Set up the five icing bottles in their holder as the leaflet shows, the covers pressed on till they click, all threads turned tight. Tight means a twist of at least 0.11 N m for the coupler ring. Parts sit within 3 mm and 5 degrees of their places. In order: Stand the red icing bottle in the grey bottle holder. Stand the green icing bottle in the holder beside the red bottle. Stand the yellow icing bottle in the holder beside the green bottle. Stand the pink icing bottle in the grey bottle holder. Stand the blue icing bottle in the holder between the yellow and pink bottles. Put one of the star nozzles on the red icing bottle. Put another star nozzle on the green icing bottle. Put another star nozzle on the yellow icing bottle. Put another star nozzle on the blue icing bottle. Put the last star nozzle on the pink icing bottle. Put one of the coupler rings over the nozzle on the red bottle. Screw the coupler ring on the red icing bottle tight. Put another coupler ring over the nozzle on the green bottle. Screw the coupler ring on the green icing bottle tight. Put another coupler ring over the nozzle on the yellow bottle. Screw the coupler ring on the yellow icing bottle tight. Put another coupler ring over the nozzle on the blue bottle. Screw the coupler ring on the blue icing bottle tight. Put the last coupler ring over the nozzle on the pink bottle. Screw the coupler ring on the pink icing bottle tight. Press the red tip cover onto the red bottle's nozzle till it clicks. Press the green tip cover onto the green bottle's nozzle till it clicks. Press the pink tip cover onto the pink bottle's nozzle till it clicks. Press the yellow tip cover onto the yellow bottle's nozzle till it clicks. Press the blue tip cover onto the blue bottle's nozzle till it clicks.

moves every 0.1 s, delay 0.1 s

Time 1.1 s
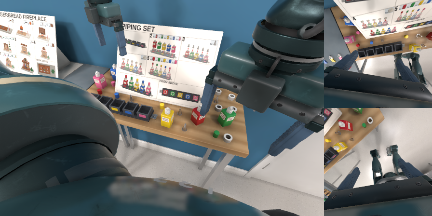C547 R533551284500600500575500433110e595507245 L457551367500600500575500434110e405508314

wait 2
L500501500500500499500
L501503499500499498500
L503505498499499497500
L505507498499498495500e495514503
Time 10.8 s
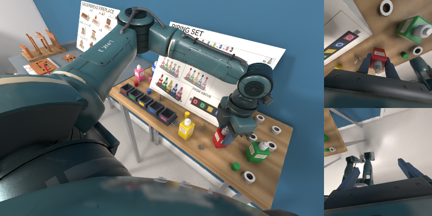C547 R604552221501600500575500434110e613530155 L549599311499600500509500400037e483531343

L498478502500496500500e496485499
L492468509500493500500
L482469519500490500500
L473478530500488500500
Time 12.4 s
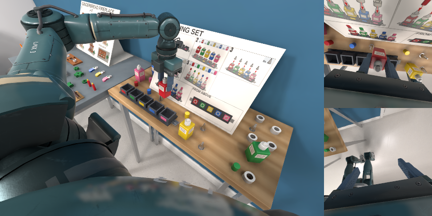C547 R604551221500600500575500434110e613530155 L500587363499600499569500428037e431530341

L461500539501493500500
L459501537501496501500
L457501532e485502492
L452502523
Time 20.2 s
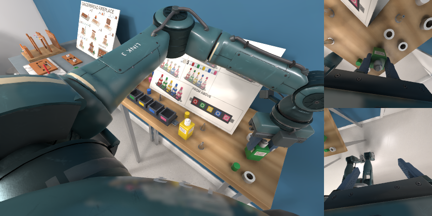C547 R604551221500600500575500434110e612530155 L571596301500600499599500483037e505528332

L476474534500506500500e466486517
L467481536500507500500e459490519
L460488535500507500500
L456494533500507500500
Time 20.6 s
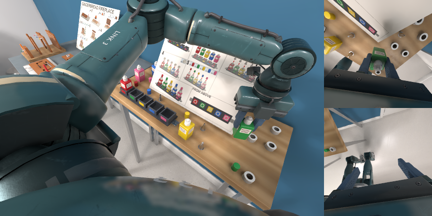C547 R604552221500600500575500434110e612530155 L559587314500600499597500474037e492523338

L454497531500507500500
L453499530500507501500
L453499530500507501500e448503507
L453500529500507500500e448503503
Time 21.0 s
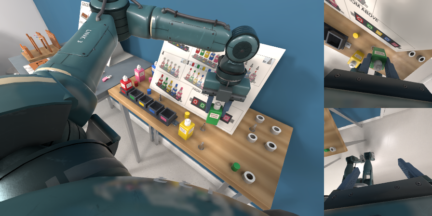C547 R604552221500600500575500434110e612530155 L540586327500600499594499465037e470524345

L453499529500507500500e448503499
L452500529500507501500
L453500529501507501500
L453500529501507501500
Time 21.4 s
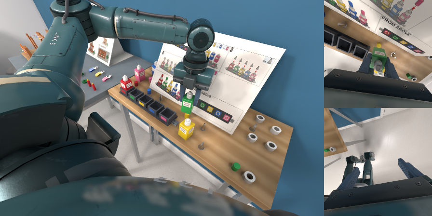C547 R604551221500600500575500434110e612530155 L520585340501600499589499455037e448525345

L453499529500507500500
L453499529500507500500
L453500529500507501500
L453500529500507501500
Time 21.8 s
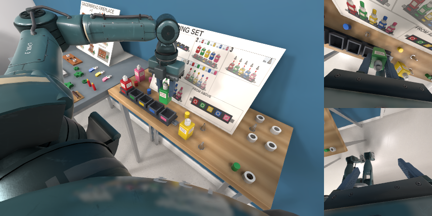C547 R604551221500600500575500434110e613530155 L500585352501600499584499446037e428531340

L453500529500507500500
L452501530500507500500
L454503529500507501500
L461506524500505501500
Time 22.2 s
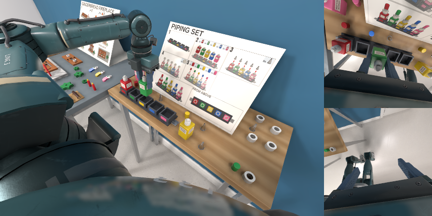C547 R604551221500600500575500434110e613530155 L480586364501600499578498438037e414536332

L472508517501503500500
L485506509501502500500
hold
L500500500
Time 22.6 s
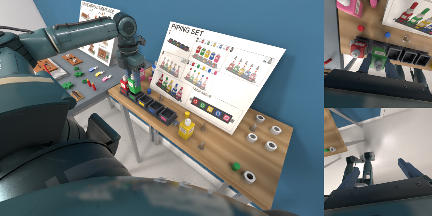C547 R604551221501600500575500434110e613530155 L470589370501600499575499434037e409538327

hold
L500501500
L500506500500499501500
L500512500499499501500
L500515500
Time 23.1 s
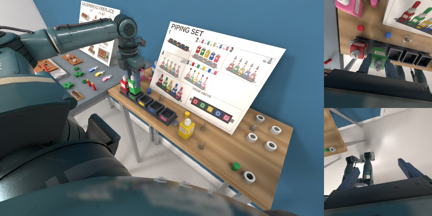C547 R604551221501600500575500434110e613530155 L470591370500600499576500435037e409538328

L500516500
L500514499
L500510499
L500505500
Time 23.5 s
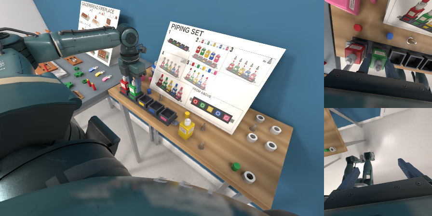C547 R604551221501600500575500434110e613530155 L470597370500600499576499435037e409539328

hold
hold
L500501500500500500514
hold
hold
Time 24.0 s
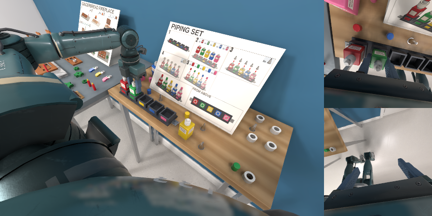C547 R604551221501600500575500434110e613530155 L470598370500600499576499435041e409539328

hold
L500491500
L501477500
L506464496500501500500
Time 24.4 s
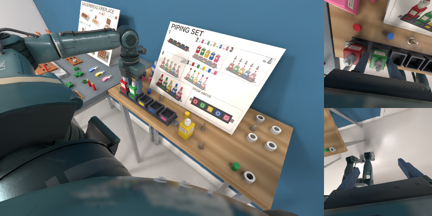C547 R604551221500600500575500434110e613530155 L470597370500600499576499435051e409539328

L512457489500502500500
L521462479500503500500e508490505
L531475469500503500500e512488508
L537490463500503500500e516487511
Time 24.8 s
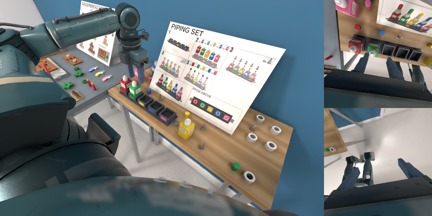C547 R604552221501600500575500434110e613530155 L475581365500600499574499433051e411537329

L539500461500502500500e519490513
L540505460500502500500
L540507460499503499500
L540507459499503499500
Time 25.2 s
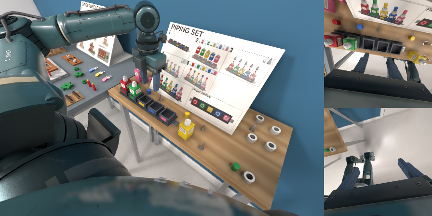C547 R604552221501600500575500434110e613530155 L491579349499600500572500430051e418532335

L540506459500503499500
L540506460500503500500e542487516
L540507460499503500500e547485514
L537509464499503499500e545487510
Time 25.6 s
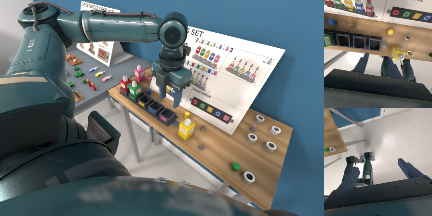C547 R604552221501600500575500434110e613530155 L508582333499600500569500427051e434528342

L529510471e536494507
L518508481
L508503492
hold
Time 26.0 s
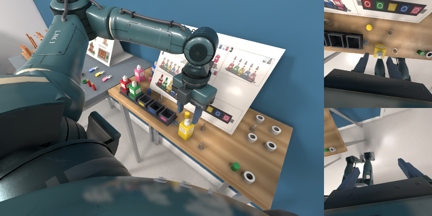C547 R604552221501600500575500434110e612530155 L520585320500600499567500426051e450524345

L500500501500500500500
hold
hold
L500508500
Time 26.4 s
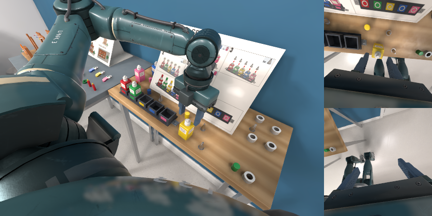C547 R604552221501600500575500434110e612530155 L520586320500600499567500426051e450524345

L500518500
L499526500500501500500
L500528500
L500523500
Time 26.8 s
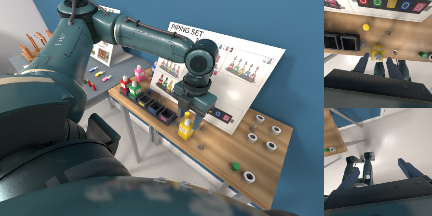C547 R604552221500600500575500434110e612530155 L520592320500600499566500425051e451527346

L500515500501500500500
L500507500
hold
hold
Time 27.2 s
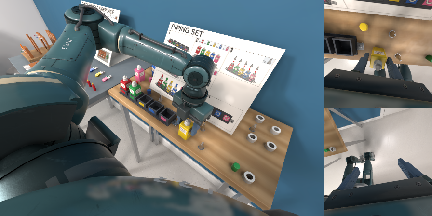C547 R604552221500600500575500434110e612530155 L520599320500600500566500425051e452530346

L500500500
L500500500500500500484
hold
hold
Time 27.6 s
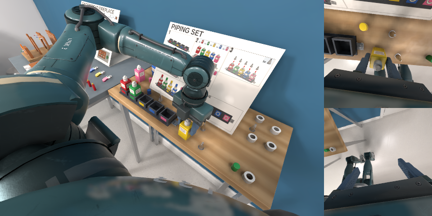C547 R604552221501600500575500434110e612530155 L520599320500600500566500425041e452530346

hold
L500498500
L499487501500500500497
L497475503500499500500
L490469510500498500500
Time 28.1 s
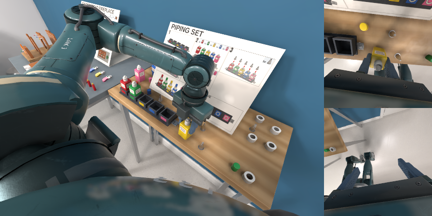C547 R604552221500600500575500434110e612530155 L520597320500600500566500425037e452529346

L481471519500497500500e471491493
L473481529500497500500e461498491
L467491535500497500500e457507489
L464498538500497500500e458512487
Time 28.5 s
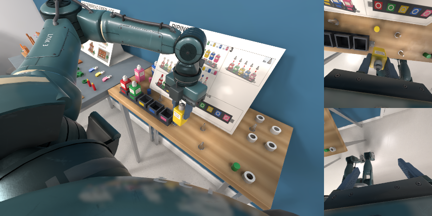C547 R604551221500600500575500434110e612530155 L513586327500600500569500427037e440526344

L464500538500496500500e460510485
L464501537500496501500
L465501537500497501500
L465502537500497500500
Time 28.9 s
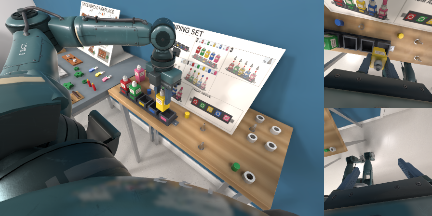C547 R604552221500600500575500434110e613530155 L498586343500600499572499431037e423531337

L466503535500497500500
L471506528
L480508520501498500500
L490506511
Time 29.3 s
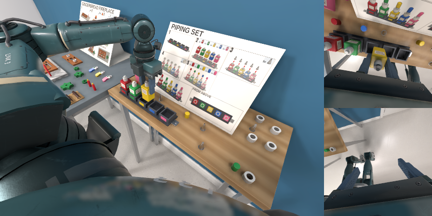C547 R604552221500600500575500434110e613530155 L484587357501600499575499434037e414536332

hold
L500500500500500501500
hold
L501501499
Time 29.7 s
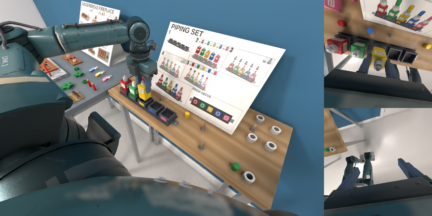C547 R604552221501600500575500434110e613530155 L482589360501600499576499435037e413536331

L501506499
L501512499
L500515499
L500515500
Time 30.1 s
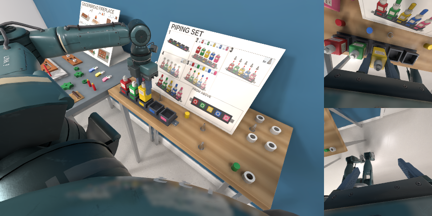C547 R604552221501600500575500434110e613530155 L482592359500600499576500435037e413537331

L500513500
L500510500
L500506499
hold
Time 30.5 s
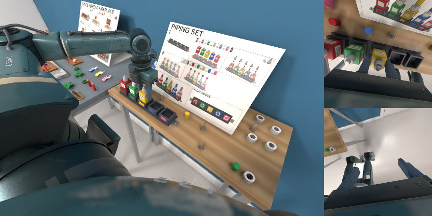C547 R604552221501600500575500434110e612530155 L482597359500600499576500435037e413537331

hold
L500500500
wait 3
L500500500500500500514
hold
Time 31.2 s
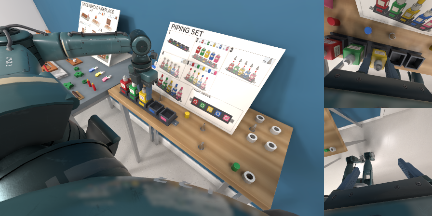C547 R604552221500600500575500434110e613530155 L482598359500600499576500435037e413538331

hold
hold
L500494500
L500481501500501500500
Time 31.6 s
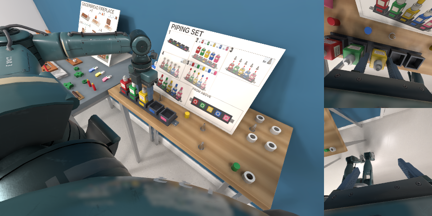C547 R604552221501600500575500434110e613530155 L482598359500600499576500435051e413538331

L499468505
L497461514500502500500
L495465526
L491478540500502500500
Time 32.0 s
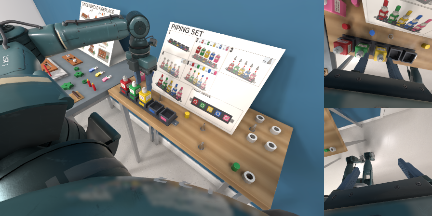C547 R604552221501600500575500434110e613530155 L481584363500600500574499433051e413536331

L488492550500503500500
L487502555500503501500
L487508556500503501500
L487509556e526493514
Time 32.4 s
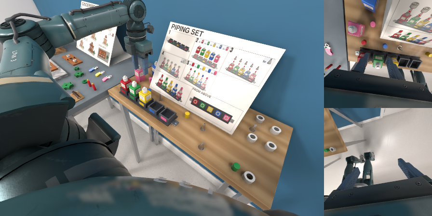C547 R604552221501600500575500434110e613530155 L476581384500600499572499430051e419534335

L488509553501502500500
L490506544501502500500
L492506531
L496503515501501500500
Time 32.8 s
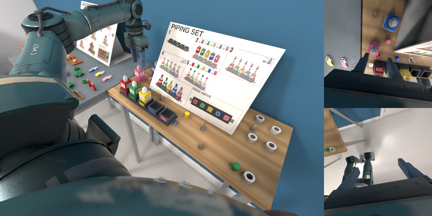C547 R604552221501600500575500434110e612530155 L471584404501600498570498428051e430532341

hold
L500500501
hold
hold
